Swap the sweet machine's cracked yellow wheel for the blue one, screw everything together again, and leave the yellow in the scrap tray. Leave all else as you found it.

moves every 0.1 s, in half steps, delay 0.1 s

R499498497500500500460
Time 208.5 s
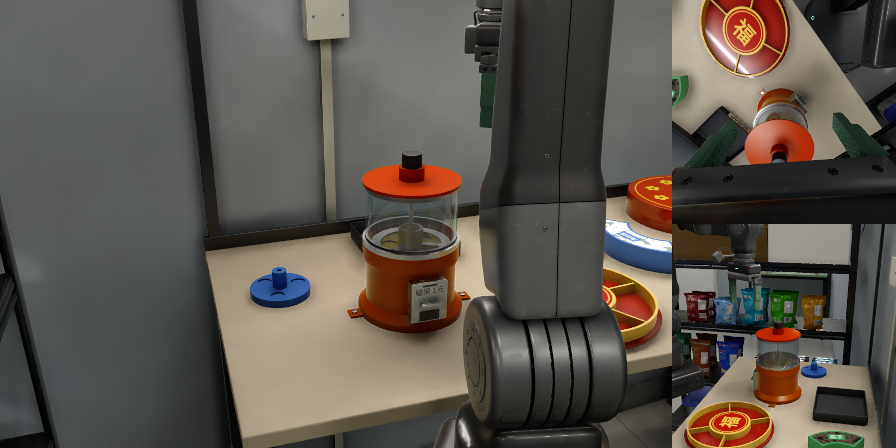C522 R549552485500600500463500407110e537476395

R496502500500504500460
R490504502500510500460
R484508506500520500500
R478510510500528500460
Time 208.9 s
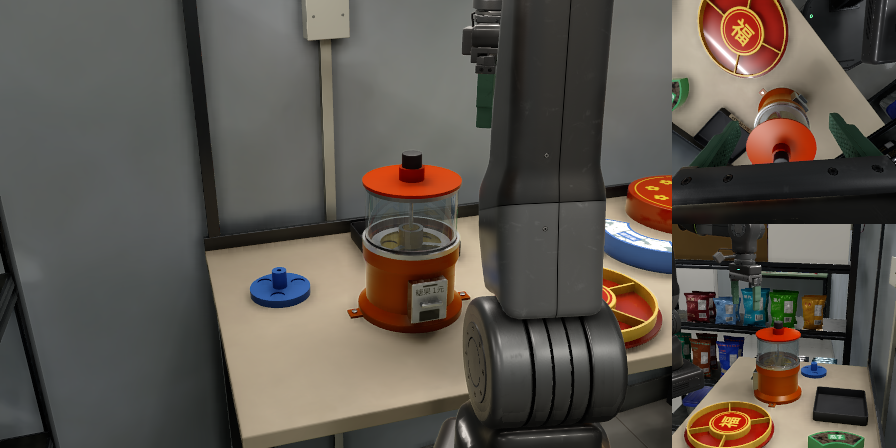C522 R548553486500600500458500409091e537476395

R474512512500534500473
R474510514500536500500
R473510516500536500500
R471508515502536501500
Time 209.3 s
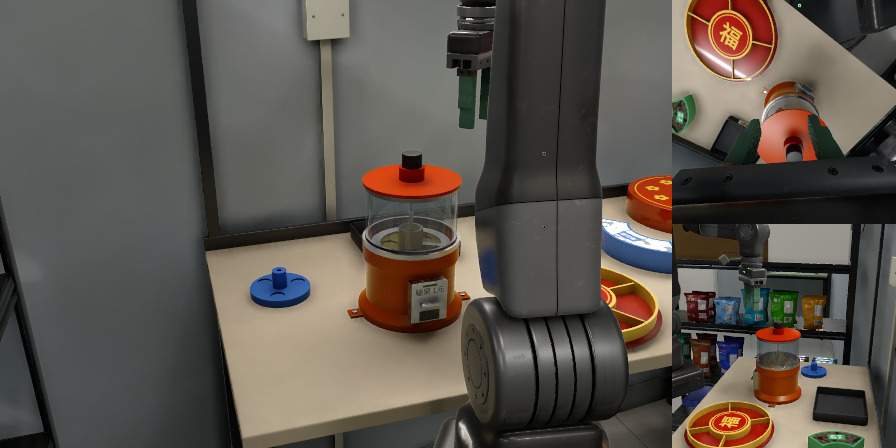C522 R543555489500600499437500423053e536476398

R472508513502536501500
R473508512500536500500
R474508514500536500500
R474508514500536500500
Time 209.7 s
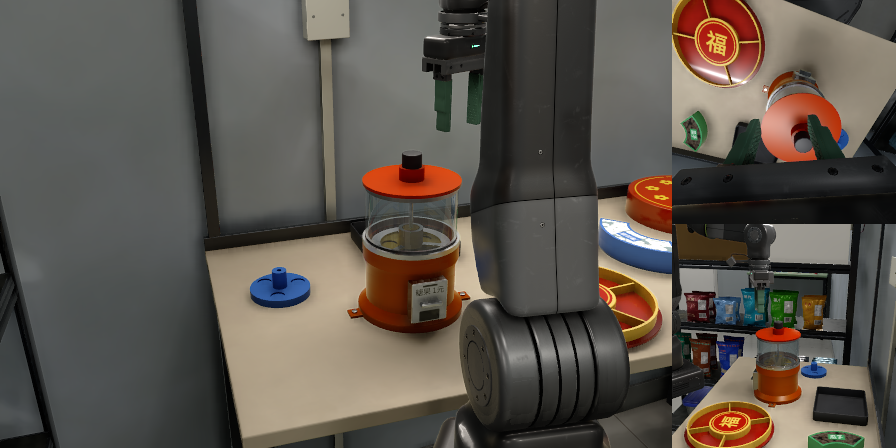C522 R537558493500600500416500445053e534477403

R474508514500536500500
R474508514500536500500
R472508513500534500500
R472508513502536501500
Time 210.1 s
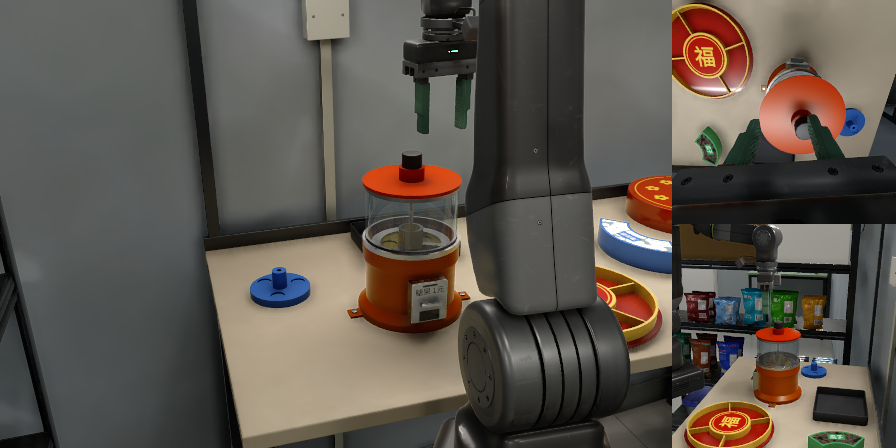C522 R532559496500600500406500466053e533478406

R474510514502536501500
R474510512500536500500
R474510512500534500500
R477510511500532500500
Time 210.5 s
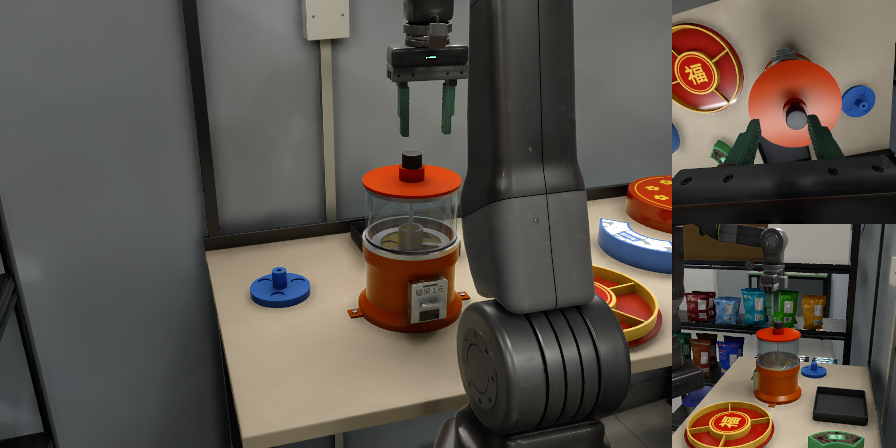C522 R526562499500600500400500493053e531479409

R481512509500526500500
R484514506500518500500
R490512502502532501500
R498506499502560501500
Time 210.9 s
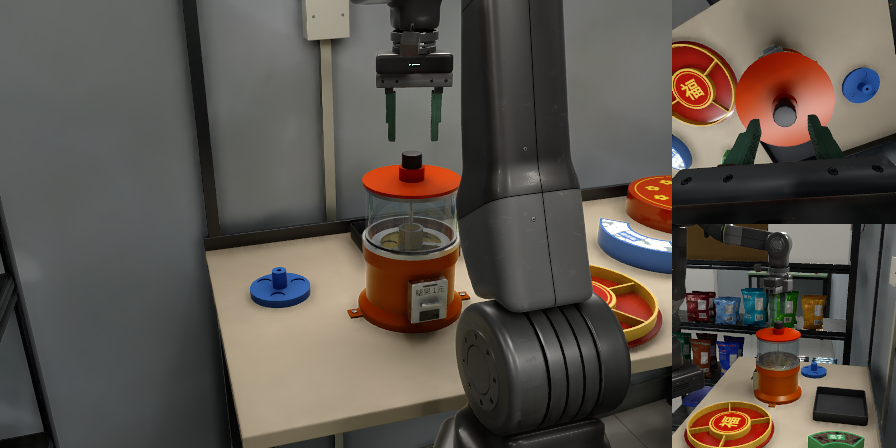C522 R522565501500600500401500511053e529480413

R501500498500578500500
R501498498500584500500
R499500497500584500500
R499500497500584500500
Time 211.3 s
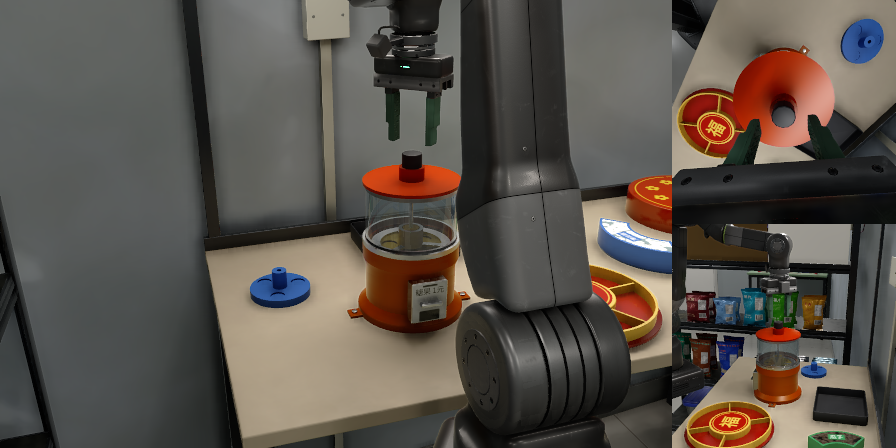C522 R522565502500600500423500563053e529480413

R499498497500584500500
R501498498500584500500
R501498498502562501500
R501500498502528501500
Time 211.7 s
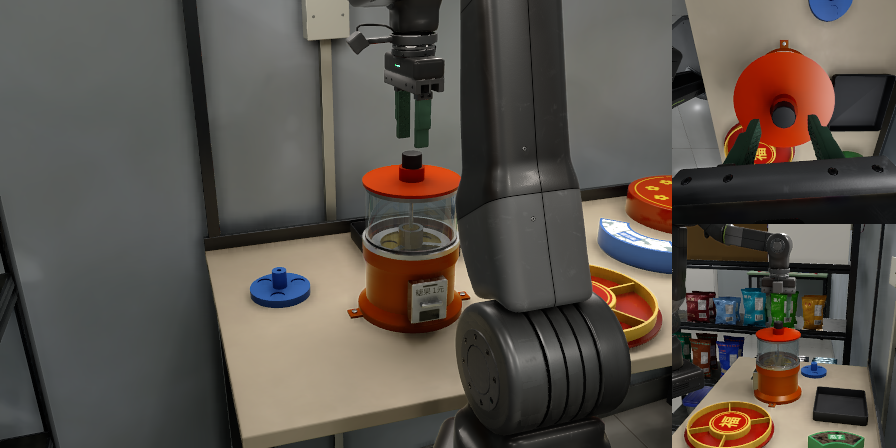C522 R522565502500600500473500596053e529480413

R499498497500506500500
hold
hold
R501506498
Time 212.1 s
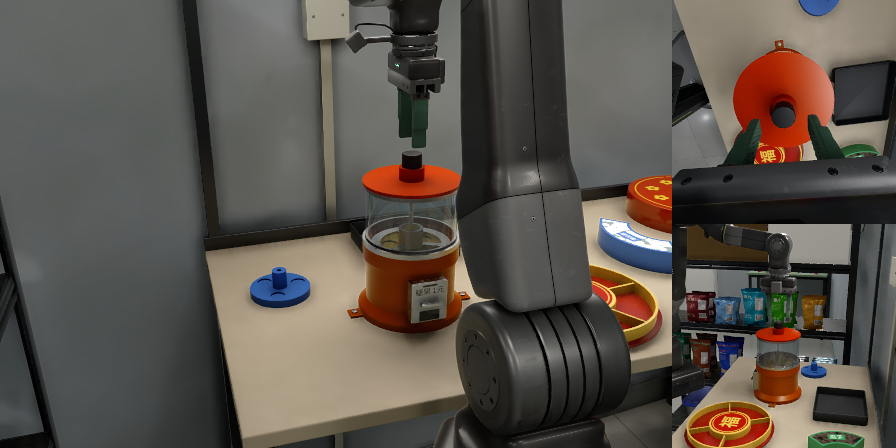C522 R522565502500600500479500598053e529480413

R502516496
R502526496
R499532497
R499532497
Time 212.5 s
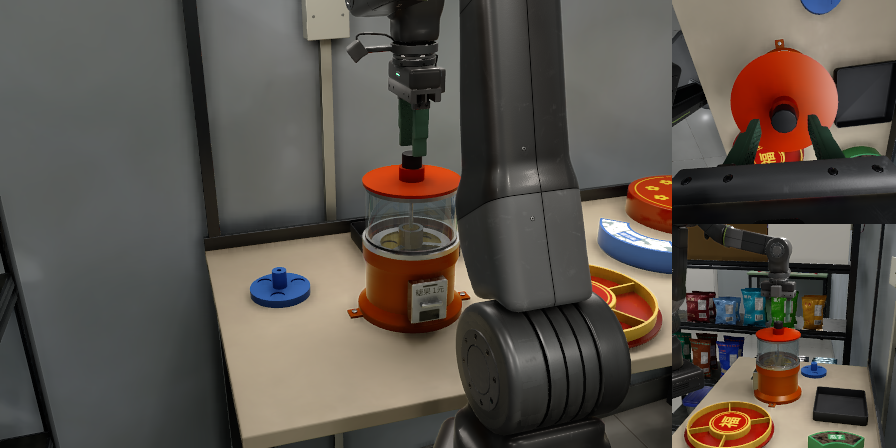C522 R522569501500600500479500598053e529480414

R499524497
R501512498
R501504498
hold
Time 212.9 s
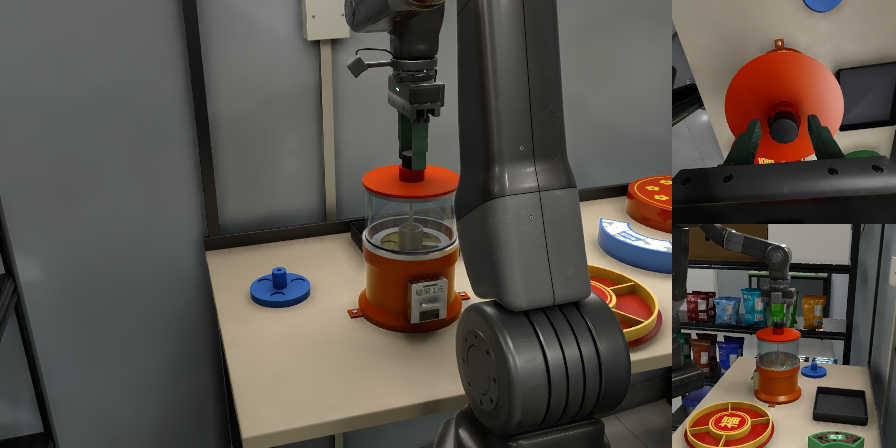C522 R522574501500600500479500598053e528481416

R499500497500500500460
R499500497500500500460
R501500498500500500460
hold
R499498497500500500460
R499498497500500500469
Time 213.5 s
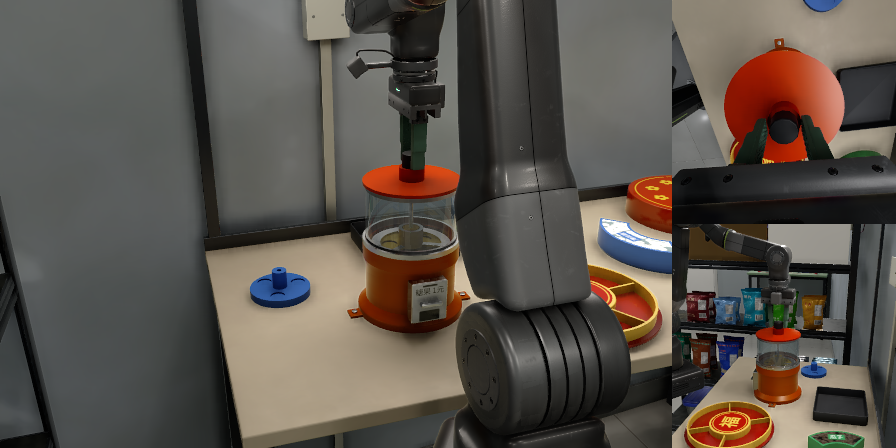C522 R522574502500600500479500598031e528481416

hold
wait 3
R499498497500484500500
R499498497500462500500
R499498497500430500500
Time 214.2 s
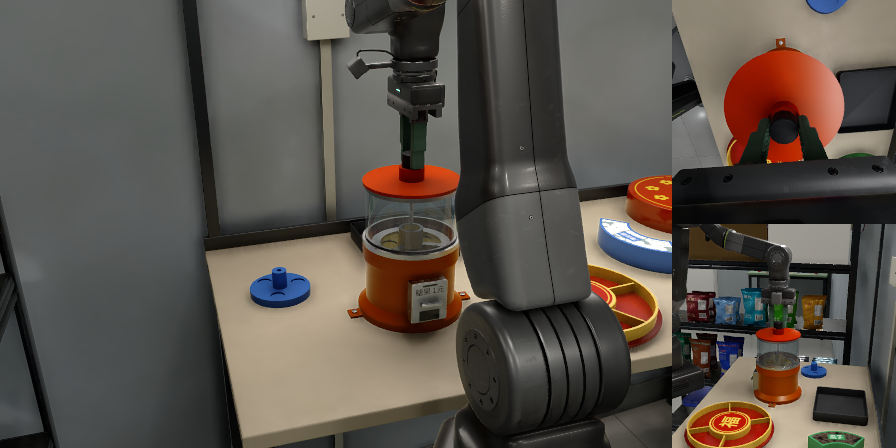C522 R522574502500600500471500596031e528481416

R499498497500406500500
R499498497500396500500
R499498497500392500500
R500498496500392500500
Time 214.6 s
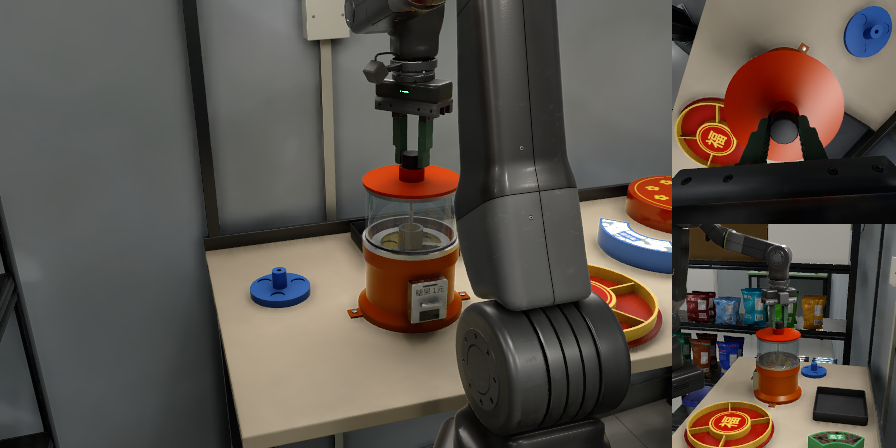C522 R522574502500600500417500556031e528481416

R500498496500392500500
R500498496500392500500
R500498496500392500500
R500498496500392500500
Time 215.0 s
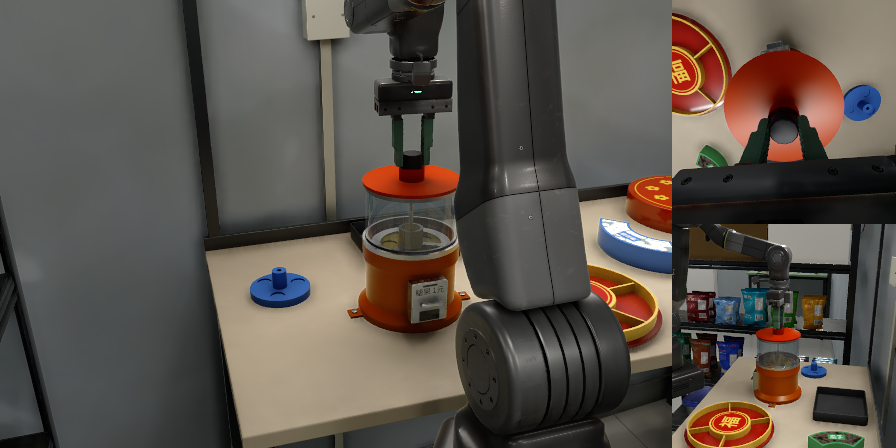C522 R522574502500600500402500479031e528481416

R502498496500392500500
R502498496500392500500
R502498496500392500500
R502498496500392500500
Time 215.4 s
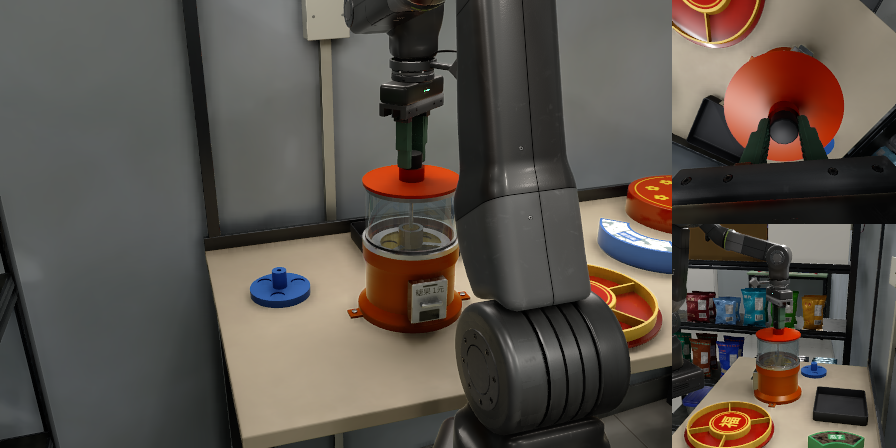C522 R522574502500600500447500415031e528481415

R502498496500394500500
R502498496500394500500
R502498496500392500500
R501498498500392500500
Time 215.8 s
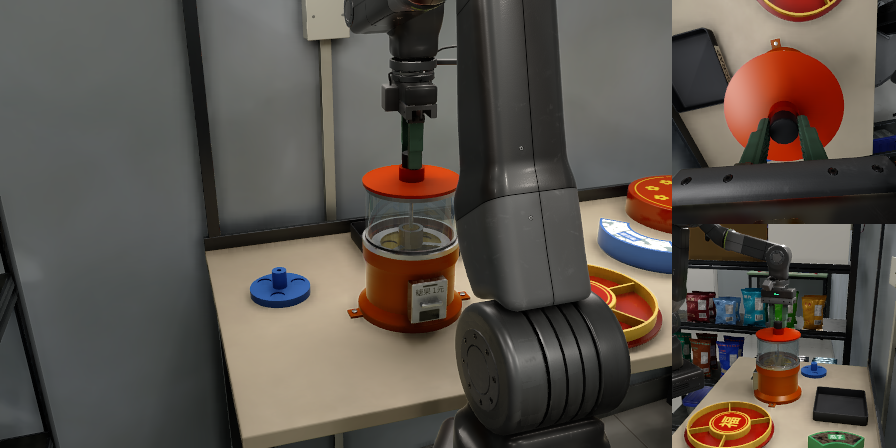C522 R522574501500600500523500403031e528481415

R501498498500392500500
R501498498500392500500
R501498498500392500500
R501498498500392500500
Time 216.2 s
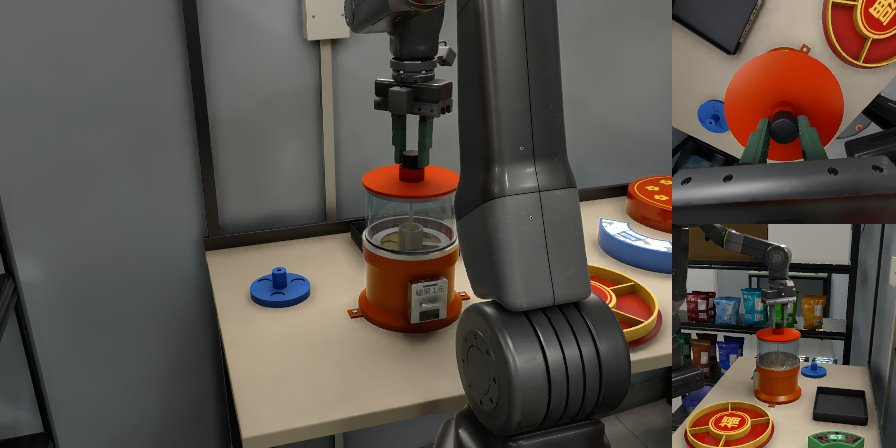C522 R522574501500600500590500457031e528481415

R501498498500400500510
R501498498500436500500
R501498498500474500500
hold
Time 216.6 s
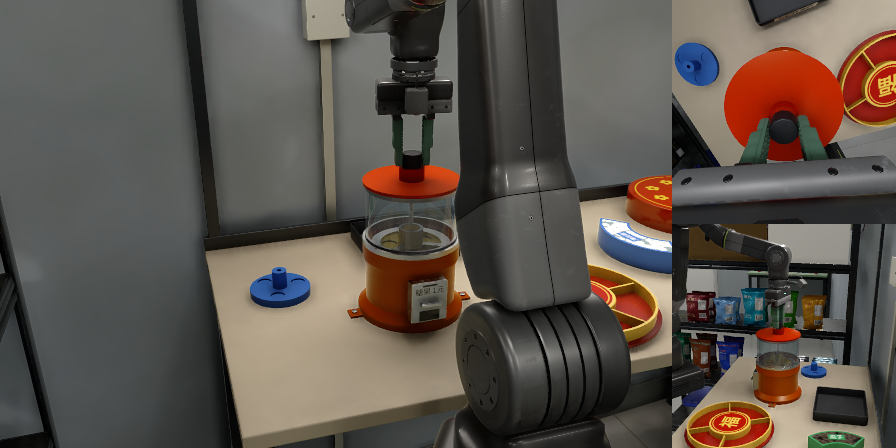C522 R522574501500600500600500504036e528481415

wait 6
R499498497
hold
hold
hold
R500498496500546500500
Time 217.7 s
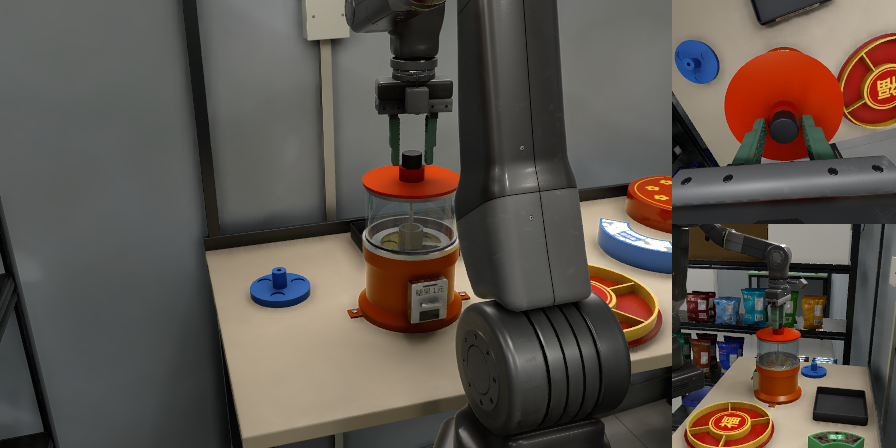C522 R522574501500600500600500505041e528481415

R500498496500592500500
R499498497500612500500
R498500499500612500500
R499500497500612500500
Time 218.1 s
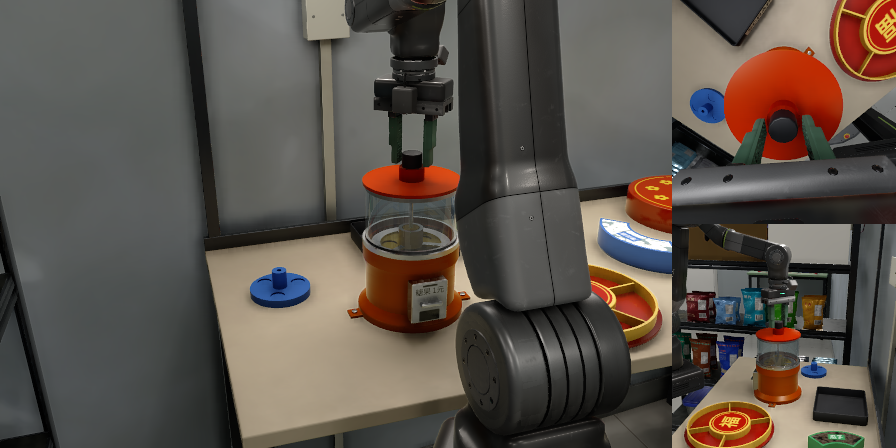C522 R522574501500600500583500444041e528481415

R501498498500614500500
R501498498500614500500
R501498498500612500500
R499500497498612499500
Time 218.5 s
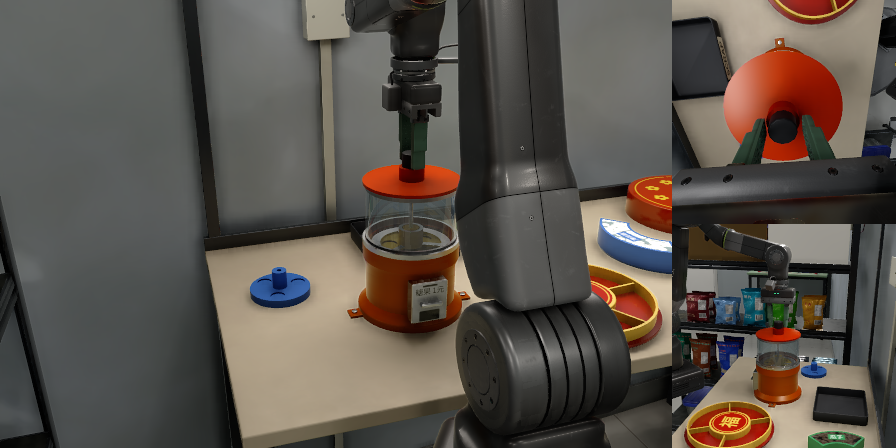C522 R522574501500600500514500401041e528481415

R499498497498614499500
R499500497500614500500
R501498498500612500500
R501498498500612500500
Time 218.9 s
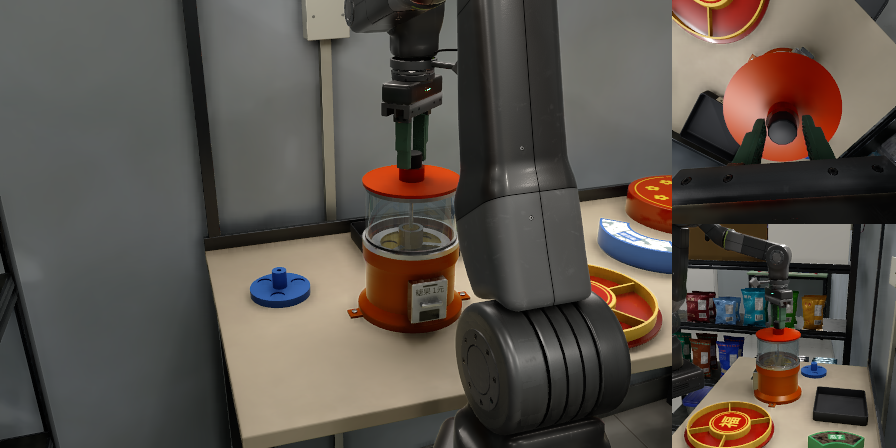C522 R522574501500600500436500423041e528481415

R501498498500614500500
R499500497500614500500
R499500497500612500500
R499500497500612500500
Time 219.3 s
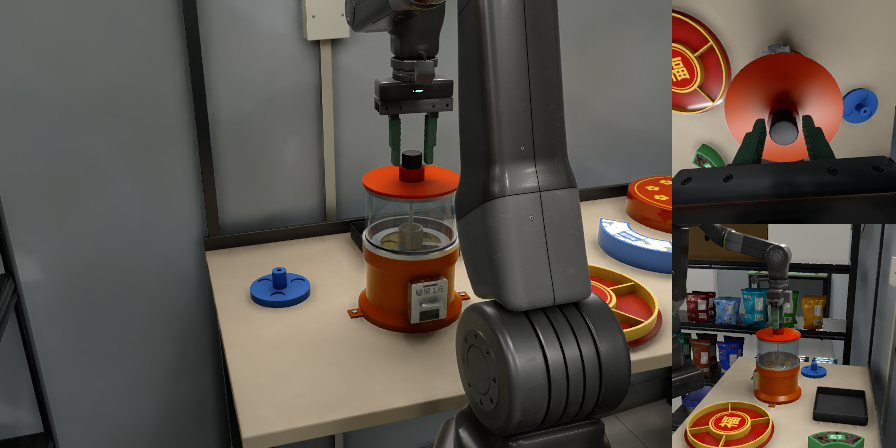C522 R522574501500600500400500496041e528481415

R501498498500612500500
R501498498500614500500
R499498497500614500500
R499498497500612500500
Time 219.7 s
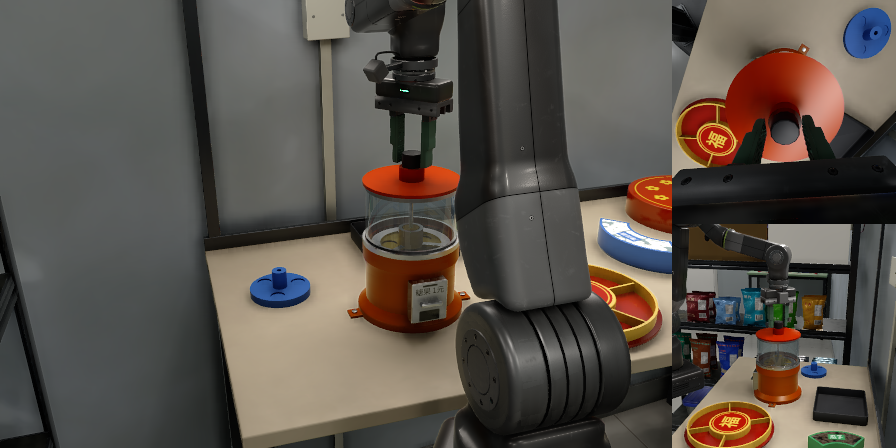C522 R522574501500600500430500572041e528481415

R499498497500612500500
R501500498500614500500
R501500498500614500500
R499498497500612500500
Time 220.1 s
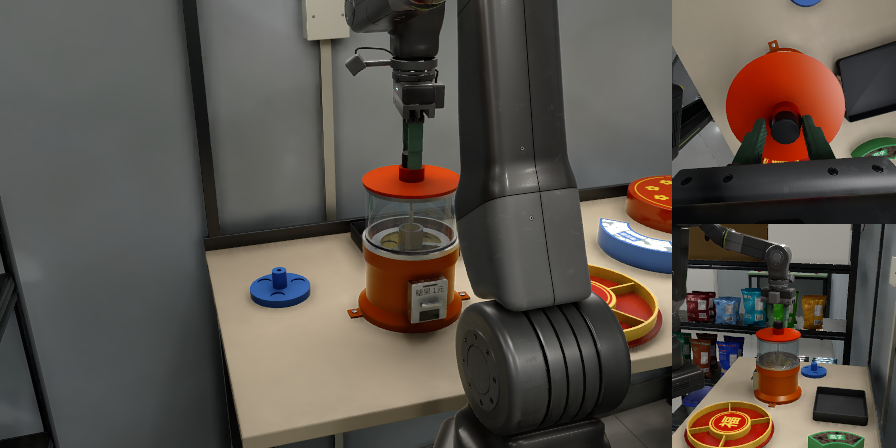C522 R522574501500600500506500600041e528481415

R499498497500612500500
R499498497500614500500
R501500498500606500460
R501500498500568500500
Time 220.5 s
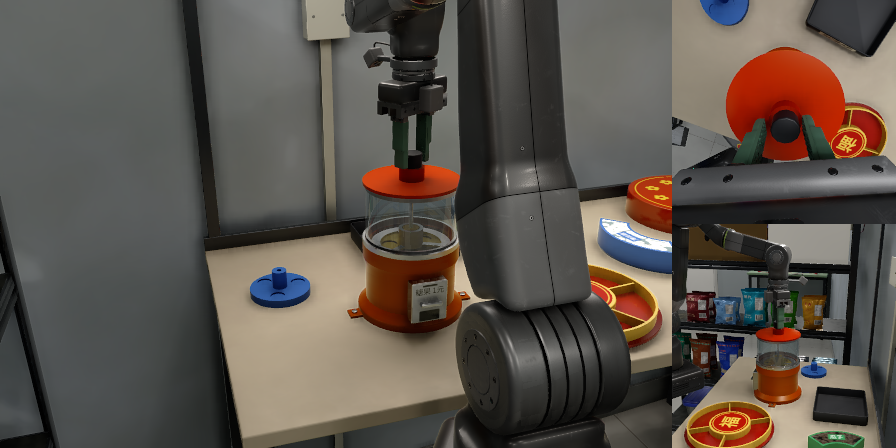C522 R522574501500600500578500563041e528481415

R501498498500526500500
R499498497
hold
hold
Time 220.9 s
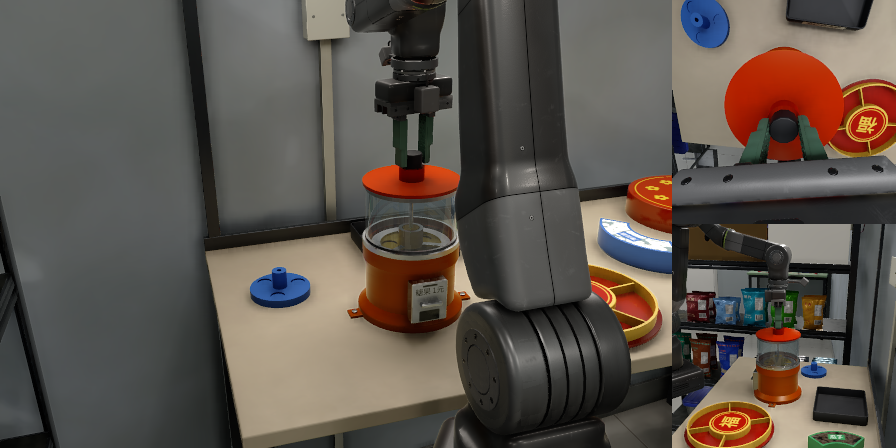C522 R522574501500600500589500545031e528481415

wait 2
R499500497500454500500
R499500497500408500500
R499500497500388500500
R497500496500386500500
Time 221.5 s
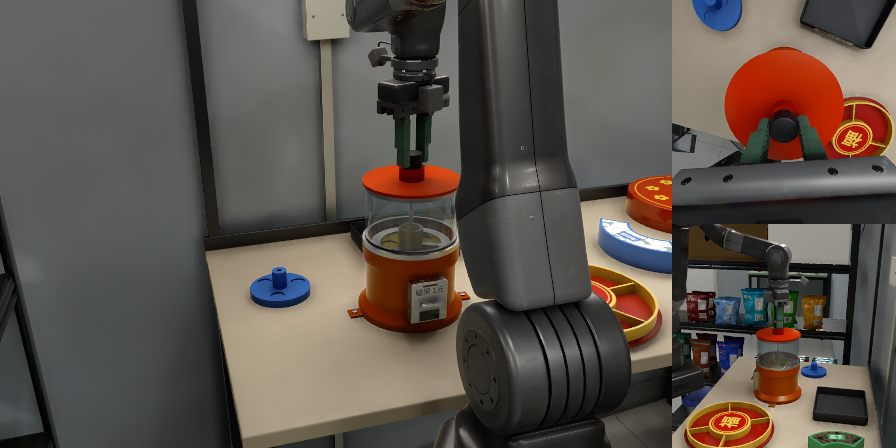C522 R522574501500600500563500578031e528481415

R497500496500384500500
R497500496500384500500
R497500496500386500500
R496500494500386500500
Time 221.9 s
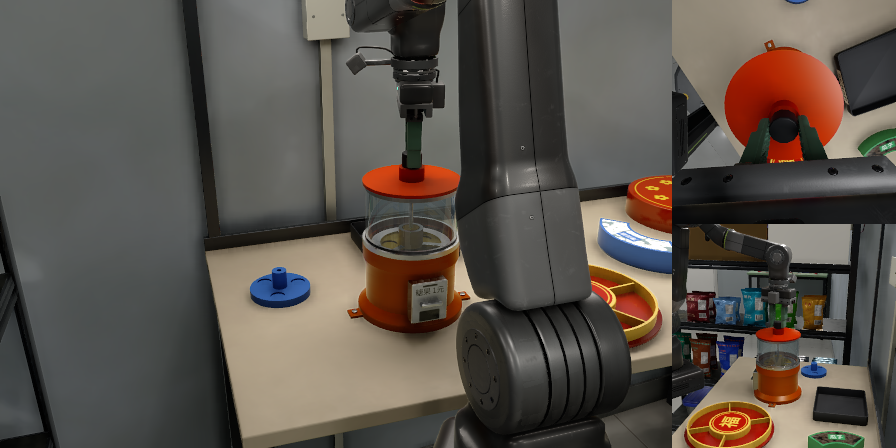C522 R523574502500600500484500599031e528481415

R496500494500384500500
R496500494500384500500
R496500494499386502500
R497500492499386502500
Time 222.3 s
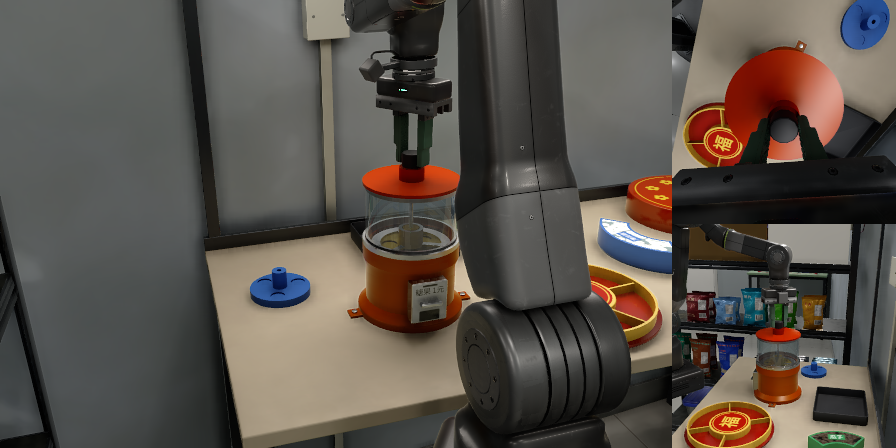C522 R522574502501600500422501563031e528481415

R499500493499384502500
R499500493499384502500
R499500493499386502500
R499500493499386502500
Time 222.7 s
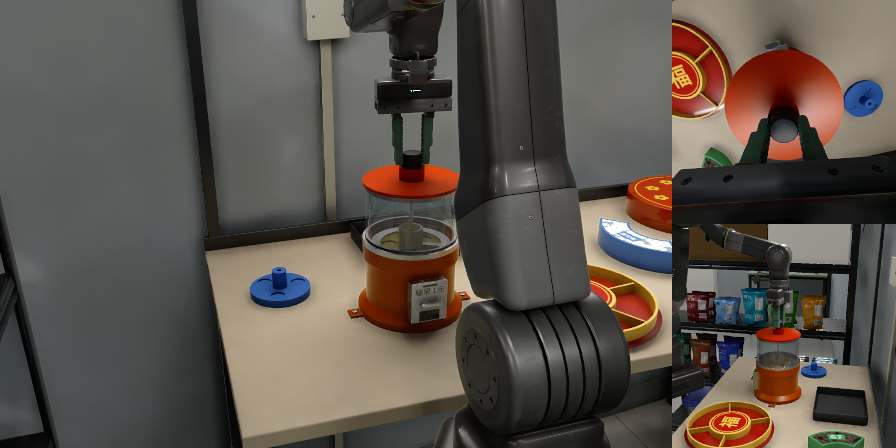C522 R522574502500600500401501484031e528481415

R500500491497386501500
R502500492497384501500
R501500494498384499500
R501500494498386499500
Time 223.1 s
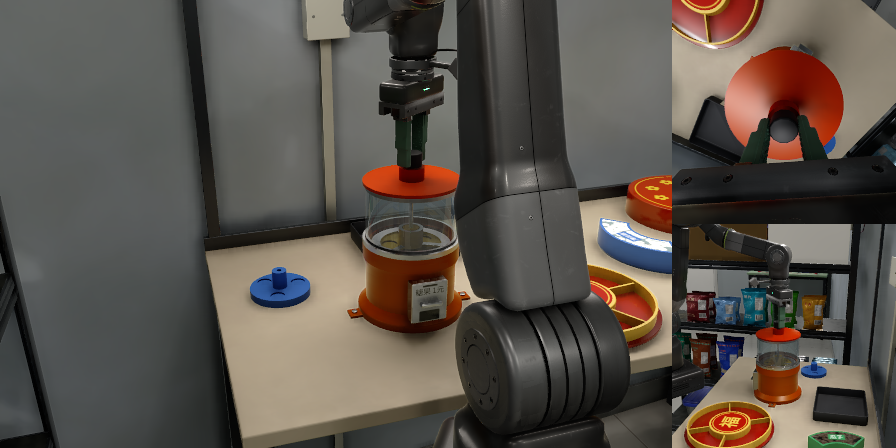C522 R522574502500600501446501416031e528481415

R501500494498386499500
R503500495498386499500
R503500495498386499500
R503500495498384499500
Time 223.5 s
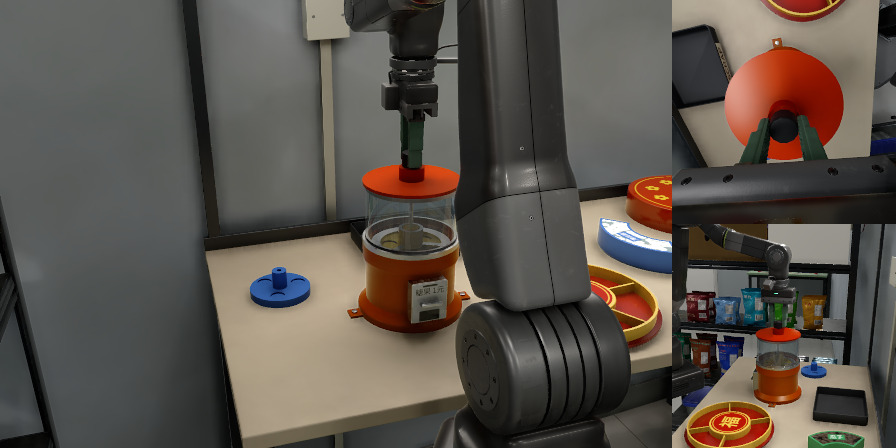C522 R522574501500600500535501406031e528481415

R502500496498384499500
R502500496498386499500
R502500496501386498500
R501500498501394498510
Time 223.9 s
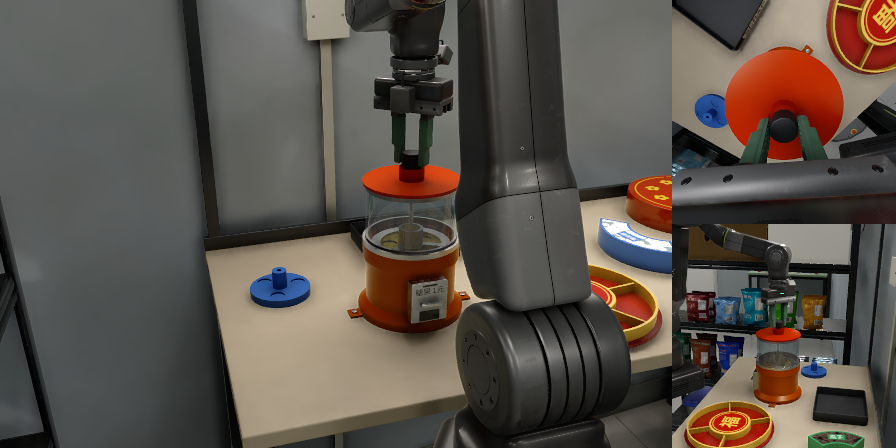C522 R522573501499600500589501455031e528481415

R499500497501432498500
R499500497500474500500
hold
R501498498501500498500
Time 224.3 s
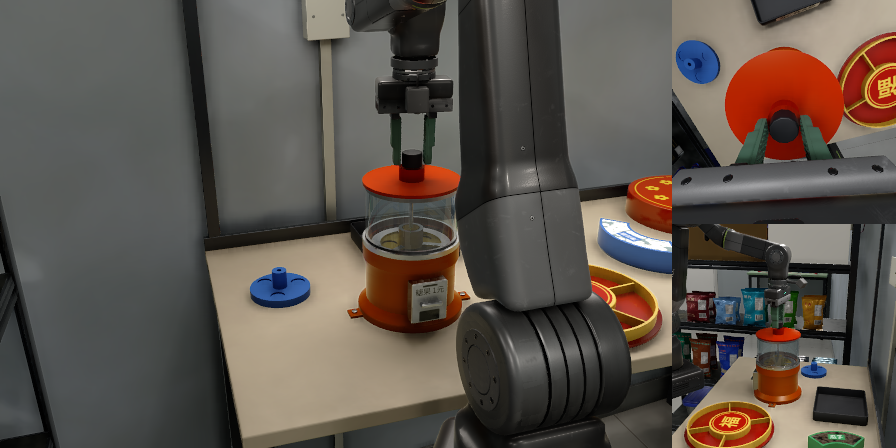C522 R522574501499600500600501505041e528481415

hold
hold
hold
hold
R499498497500546500500
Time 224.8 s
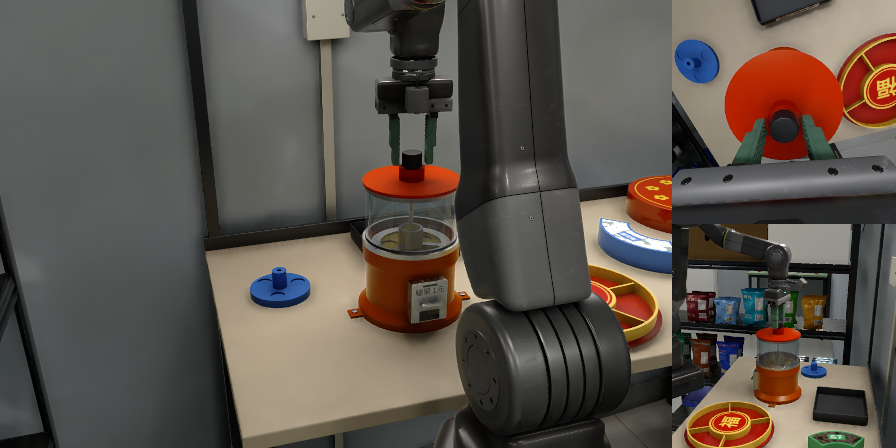C522 R522574501500600500600500505041e528481415

R499498497500592500500
R499500497500612500500
R501500498500614500500
R501498498500614500500
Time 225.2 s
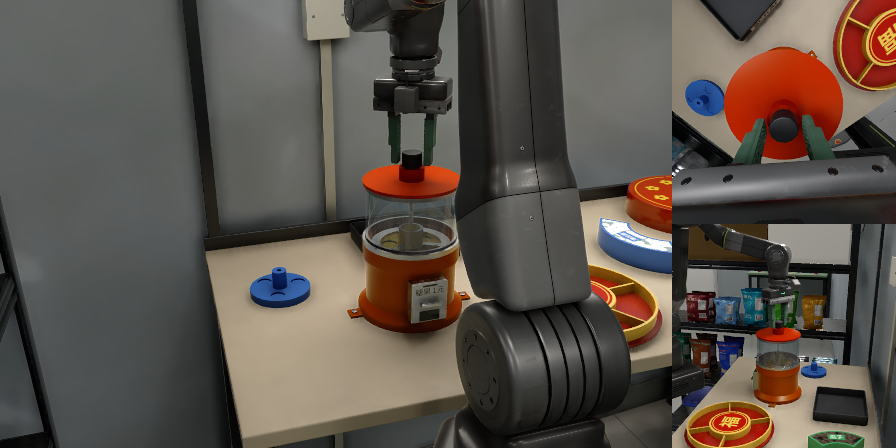C522 R522574501500600500588500453041e528481415

R501498498500612500500
R499498497500612500500
R499500497500614500500
R499500497500614500500
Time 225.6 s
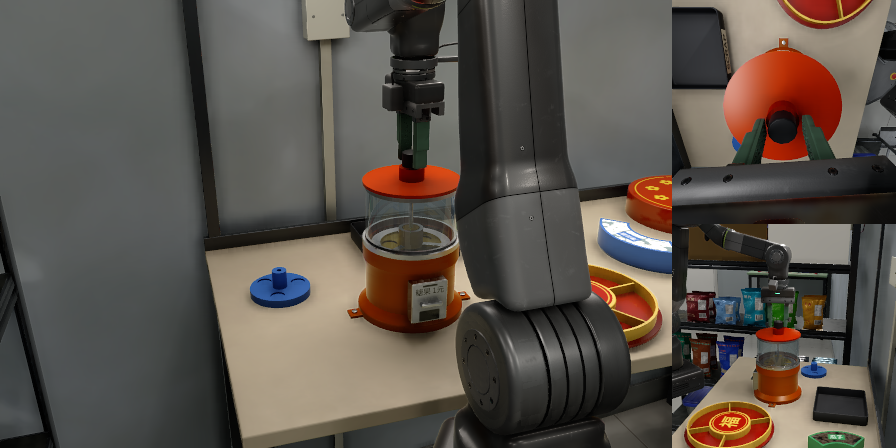C522 R522573501500600500525500403041e528481415

R501498498500612500500
R501498498500612500500
R499498497500612500500
R499500497500614500500
